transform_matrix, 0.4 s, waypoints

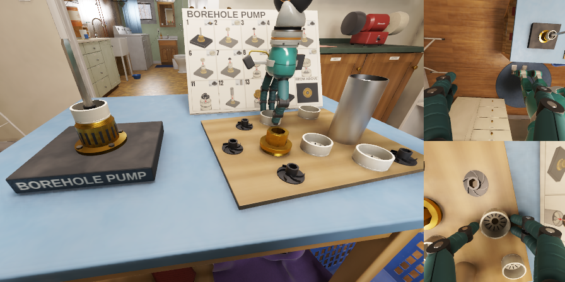R 590 -216 35, 0 0 -100, 99 -13 0, 54, tips 0 -35 145, 12 36 147, -12 36 147. L 342 509 492, 0 0 -100, 0 -100 0, 126, tips 0 75 145, 12 -74 147, -12 -74 147. Base. Head -8 31. Camera 189 -12 207, 85 -11 -52, -13 -99 0
right matrix: 0.133 0.991 0.002 0.590 0.991 -0.134 0.004 -0.216 0.004 0.001 -1.000 0.035; gripper: 0.054; thumb: 0.000 -0.035 0.145; index: 0.012 0.036 0.147; middle: -0.012 0.036 0.147
left matrix: 1.000 0.001 -0.001 0.342 0.001 -1.000 -0.004 0.509 -0.001 0.004 -1.000 0.492; gripper: 0.126; thumb: 0.000 0.075 0.145; index: 0.012 -0.074 0.147; middle: -0.012 -0.074 0.147
base: 0.000 0.000 0.000
head: -0.133 0.542

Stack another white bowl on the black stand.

right matrix: 0.133 0.991 0.002 0.590 0.991 -0.133 0.005 -0.216 0.005 0.002 -1.000 0.035; gripper: 0.032; thumb: 0.000 -0.025 0.144; index: 0.012 0.026 0.146; middle: -0.012 0.027 0.146
left matrix: 1.000 0.001 -0.001 0.342 0.001 -1.000 -0.004 0.508 -0.001 0.004 -1.000 0.492
